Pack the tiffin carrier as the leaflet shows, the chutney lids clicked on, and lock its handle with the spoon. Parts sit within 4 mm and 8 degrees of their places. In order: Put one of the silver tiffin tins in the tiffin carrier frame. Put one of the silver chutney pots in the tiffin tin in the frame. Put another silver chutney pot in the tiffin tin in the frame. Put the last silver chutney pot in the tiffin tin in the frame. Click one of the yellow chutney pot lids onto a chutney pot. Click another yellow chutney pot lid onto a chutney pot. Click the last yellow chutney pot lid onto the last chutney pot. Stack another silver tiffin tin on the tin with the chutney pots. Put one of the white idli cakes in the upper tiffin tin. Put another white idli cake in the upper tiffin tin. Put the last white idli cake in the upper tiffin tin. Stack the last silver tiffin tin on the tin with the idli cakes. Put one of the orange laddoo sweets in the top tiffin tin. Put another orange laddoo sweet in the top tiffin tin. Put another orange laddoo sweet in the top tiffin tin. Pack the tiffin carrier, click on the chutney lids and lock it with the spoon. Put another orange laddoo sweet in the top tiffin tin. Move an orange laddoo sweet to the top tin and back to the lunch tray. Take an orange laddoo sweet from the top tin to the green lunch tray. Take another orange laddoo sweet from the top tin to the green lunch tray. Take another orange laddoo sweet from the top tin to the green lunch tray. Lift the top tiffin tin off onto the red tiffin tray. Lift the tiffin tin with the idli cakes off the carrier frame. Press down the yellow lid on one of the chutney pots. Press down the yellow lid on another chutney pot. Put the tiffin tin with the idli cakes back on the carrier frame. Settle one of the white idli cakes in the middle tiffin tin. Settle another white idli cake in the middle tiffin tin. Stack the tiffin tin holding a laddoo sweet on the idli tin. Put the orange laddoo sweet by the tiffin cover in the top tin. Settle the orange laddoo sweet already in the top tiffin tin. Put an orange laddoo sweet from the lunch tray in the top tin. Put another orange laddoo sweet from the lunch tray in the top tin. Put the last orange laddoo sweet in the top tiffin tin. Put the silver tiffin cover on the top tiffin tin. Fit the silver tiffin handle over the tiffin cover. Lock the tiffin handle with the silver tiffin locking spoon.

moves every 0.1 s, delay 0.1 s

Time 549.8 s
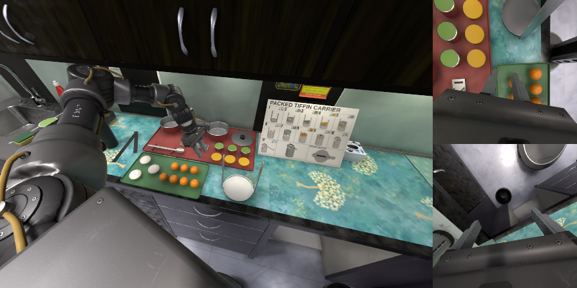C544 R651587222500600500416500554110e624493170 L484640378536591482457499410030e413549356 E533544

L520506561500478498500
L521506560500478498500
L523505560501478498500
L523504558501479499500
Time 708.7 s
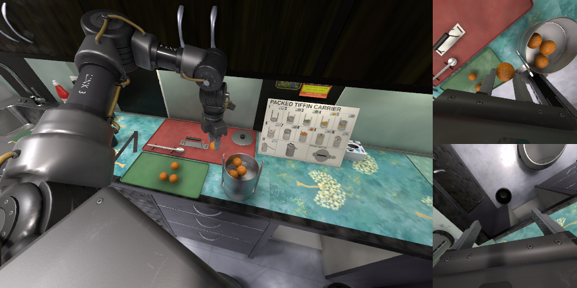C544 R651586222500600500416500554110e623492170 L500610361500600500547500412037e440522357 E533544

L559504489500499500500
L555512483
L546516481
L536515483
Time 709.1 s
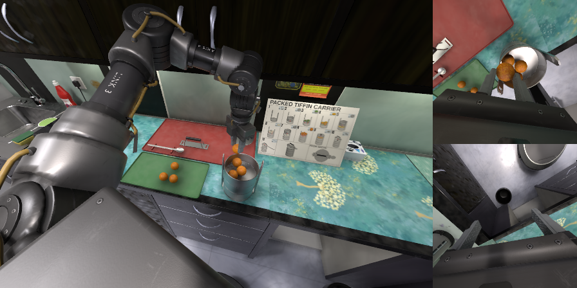C544 R651587222500600500416500554110e623492170 L522612357499600500549500413037e462520355 E533544

L523510488500499499500
L513506493
L505502497
hold
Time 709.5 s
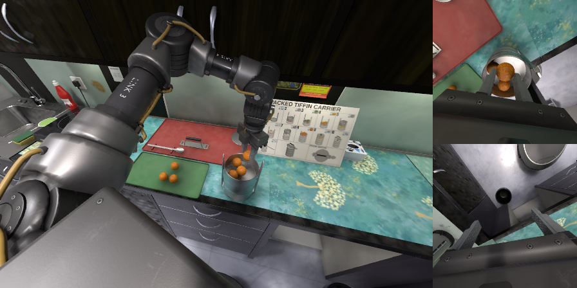C544 R651587222500600500416500554110e623492170 L531616352500600500549500413037e473524354 E533544

hold
hold
L500502500
L500506500
L500514500
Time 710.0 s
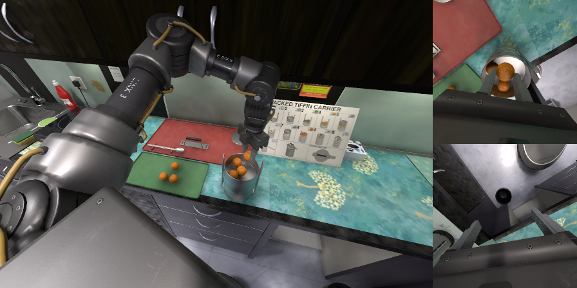C544 R651587222500600500416500554110e623492170 L531616352500600500549500413037e473524354 E533544

L500520501
L500524501
L501524502e506513502
L501520502
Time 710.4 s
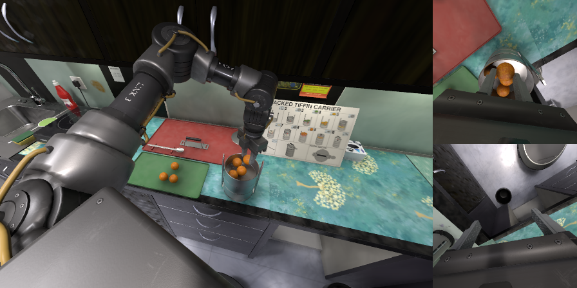C544 R651587222500600500416500554110e623492170 L531623352500600500549500413037e475529355 E533544

L501514501
L500509500
L500506499
hold
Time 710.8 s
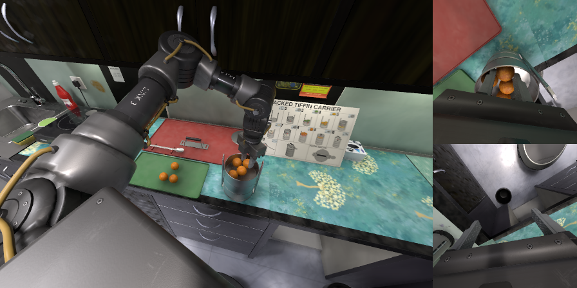C544 R651587222500600500416500554110e623492170 L531629353500600500549500413037e476532356 E533544

L500501500
hold
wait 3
L500498500
L500495500
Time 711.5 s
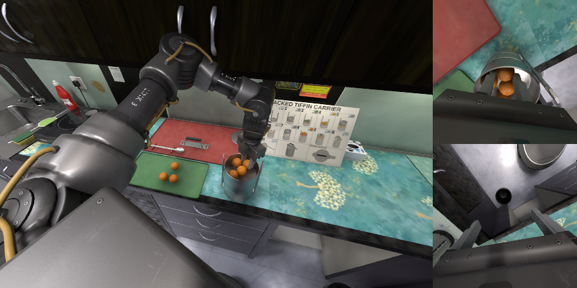C544 R651587222500600500416500554110e623492170 L532630353500600500549500413037e476533356 E533544

L500486500
L499476500
L492468499
L480465498
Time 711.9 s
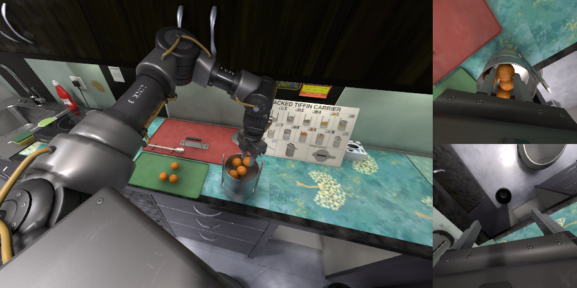C544 R651587222500600500416500554110e623492170 L531624353500600500549500413037e475530355 E533544

L466467497
L454470496
L446477496500499501500
L442485496e446487500
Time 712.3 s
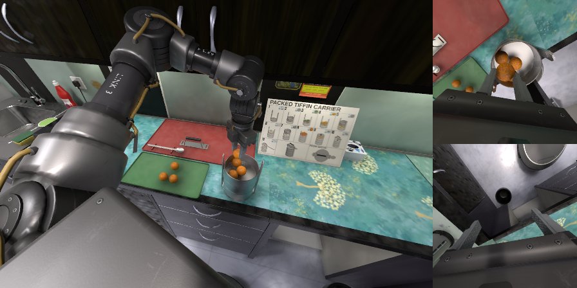C544 R651587222500600500416500554110e623492170 L518611352500600500549500413037e463521356 E533544

L441497496499498501500e445496500
L440509497499498502510e447505501
L440523499499497502500e449518503
L443531501e453522502
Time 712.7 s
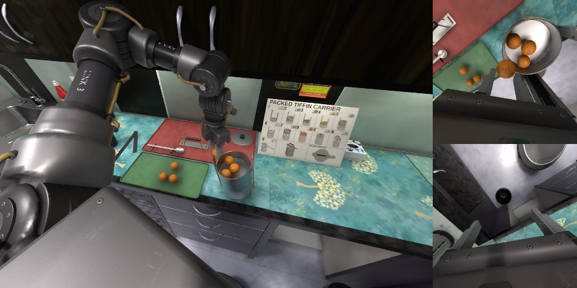C544 R651587222500600500416500554110e623492171 L496611351500600500551501414046e441519356 E533544

R499499502 L447535502499497501491
R500500500 L451536503500497500500
L454537504500497500500
L455539504500497500500
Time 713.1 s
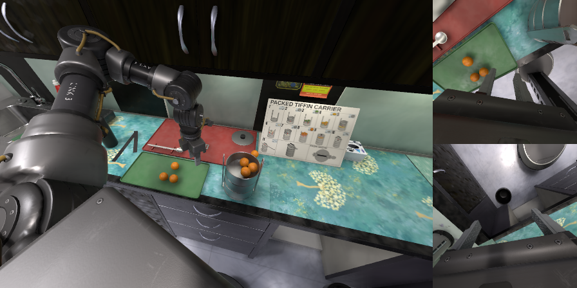C544 R651586222500600500416500554110e623492170 L476624351500600500555500416038e423529356 E533544

L454540505500497500500
L455540506501497500500
L459537507501497500500e460533486
L465531505
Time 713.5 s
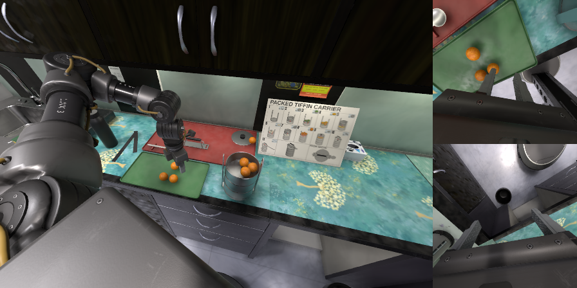C544 R651586222500600500416500554110e623492170 L459639353500600500558500418038e407541353 E533544

L475522503500498500500
L485513502e484513492
L493506502e490511495
Le497506498
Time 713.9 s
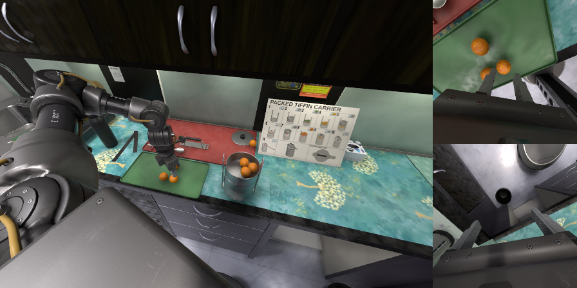C544 R651586222500600500416500554110e623492170 L450647355500600500559500420038e397550349 E533544

hold
hold
L500500499
hold
hold
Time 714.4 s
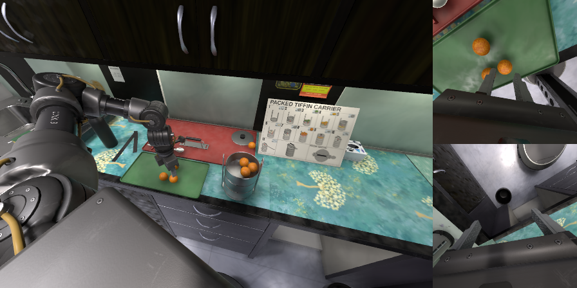C544 R651586222500600500416500554110e623492170 L450648355500600500559500420038e396551348 E533544

hold
L500501499
hold
hold
hold
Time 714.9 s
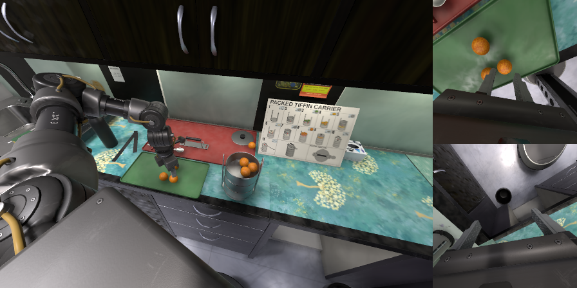C544 R651586222500600500416500554110e623492170 L450648355500600500559500420038e396551348 E533544

L500501500500500500510
L500505500
L500512500
L500518500
L500521500
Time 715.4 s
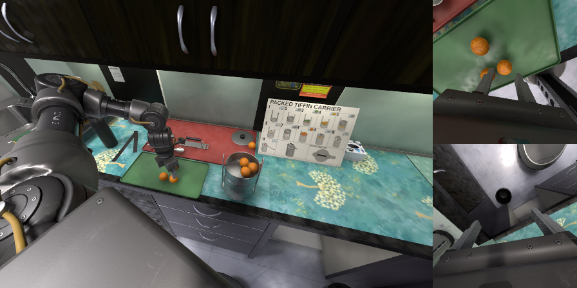C544 R651586222500600500416500554110e623492170 L450650355500600500560500420048e397552348 E533544

L500520501
L500515500
L500509500e498509499
hold
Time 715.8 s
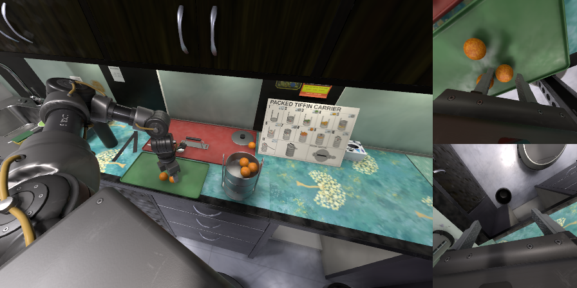C544 R651586222500600500416500554110e623492170 L450657355499600500560500420048e399556349 E533544

hold
hold
hold
hold
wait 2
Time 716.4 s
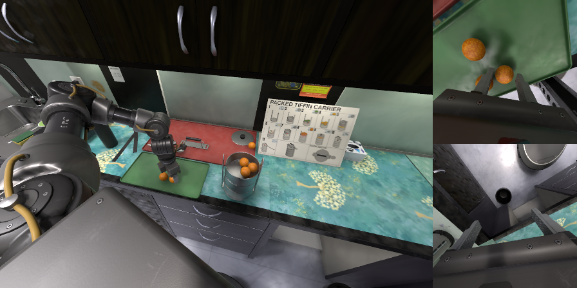C544 R651587222500600500416500554110e623492170 L450658355500600500559500420048e398558349 E533544

hold
L500500500500500500486
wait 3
L500498500
L500494500500500500496
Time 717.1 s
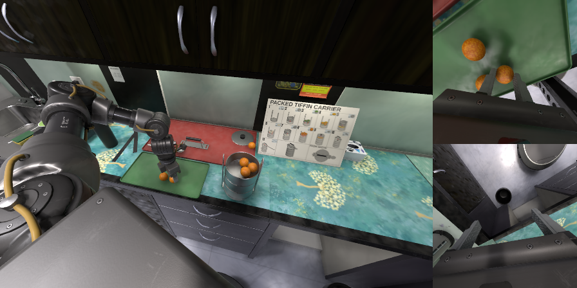C544 R651587222500600500416500554110e623492170 L450658355500600500559500420037e398557349 E533544

L503487500
L509478498500498500500
L519470495500496500500
L532464491500493500500
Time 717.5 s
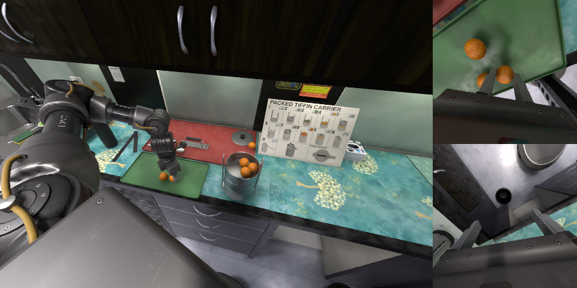C544 R651586222500600500416500554110e623492170 L451654354500600500560500420037e398556349 E533544

L542462488500492500500
L548461487500491500500e546474519
L549462486500490500500e550464518
L549462486500490501500e554461515
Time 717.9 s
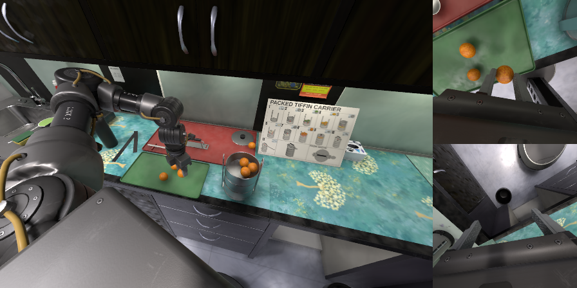C544 R651586222500600500416500554110e623492170 L465640351500600500568500427037e409548355 E533544

L549462486500490500500e554458509
L548463485499490500500e553458503
L549463483499489500500e552460499
L551467481499488500500e553468497
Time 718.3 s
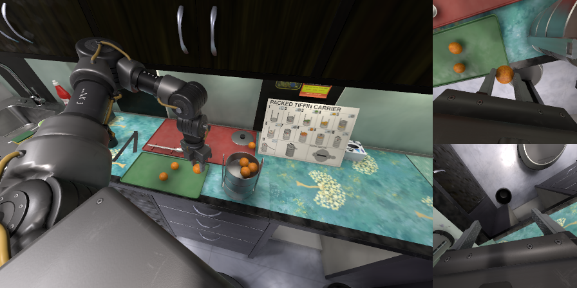C544 R651587222500600500416500554110e623492170 L484625345500600501577500436037e430533359 E533544

L552473480500488500500
L553482482500488500500
L551492489500489500500
L546501498500492499500
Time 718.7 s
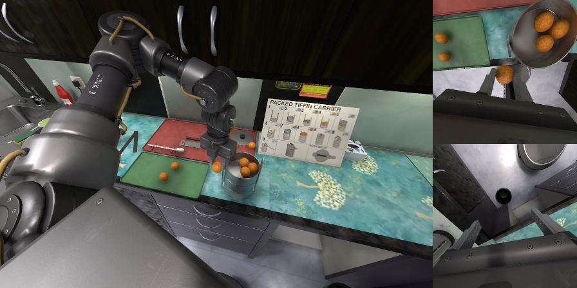C544 R651586222500600500416500554110e623492170 L504614338499600500586501449037e451522357 E533544

L534505505500495499500
L520506507
L508503505
L502501502
